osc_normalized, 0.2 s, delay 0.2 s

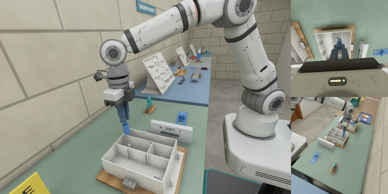R 529 348 166, 0 0 -100, 1 -100 0, 12. Camera 276 670 424, 41 -81 -42, -90 -42 -8

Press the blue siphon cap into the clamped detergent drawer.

[-0.007, 0.008, -0.025, 0.000, 0.000, 0.000, 0.88]
